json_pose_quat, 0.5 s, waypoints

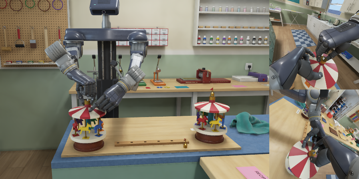R 687 -76 213, 1 3 -100, 30 95 3, 10, tips 13 29 124, 17 64 126, 7 44 70, -10 40 62, -21 41 56. L 692 -47 186, -13 -74 -66, -98 18 0, 43, tips 19 -7 125, 18 -86 126, 6 -44 70, -10 -41 62, -21 -40 56. Base. Camera 1675 20 470, -97 10 -21, 10 99 1
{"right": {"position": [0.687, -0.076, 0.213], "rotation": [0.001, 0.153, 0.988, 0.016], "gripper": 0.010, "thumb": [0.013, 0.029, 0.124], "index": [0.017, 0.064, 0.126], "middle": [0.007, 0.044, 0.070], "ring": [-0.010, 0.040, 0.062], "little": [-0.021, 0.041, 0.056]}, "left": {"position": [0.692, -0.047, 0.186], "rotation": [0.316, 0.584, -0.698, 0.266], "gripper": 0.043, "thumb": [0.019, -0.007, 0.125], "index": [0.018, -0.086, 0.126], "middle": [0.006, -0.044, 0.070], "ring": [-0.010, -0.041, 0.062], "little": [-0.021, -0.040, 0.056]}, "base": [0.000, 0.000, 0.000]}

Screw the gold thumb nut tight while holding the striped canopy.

{"right": {"position": [0.688, -0.077, 0.213], "rotation": [0.000, 0.158, 0.987, 0.012], "gripper": 0.017, "thumb": [0.008, 0.025, 0.124], "index": [0.024, 0.067, 0.126], "middle": [0.007, 0.044, 0.069], "ring": [-0.010, 0.040, 0.061], "little": [-0.021, 0.041, 0.055]}, "left": {"position": [0.690, -0.049, 0.174], "rotation": [0.313, 0.589, -0.699, 0.259], "gripper": 0.039, "thumb": [0.015, -0.009, 0.125], "index": [0.015, -0.084, 0.126]}, "base": [0.000, -0.001, 0.000]}
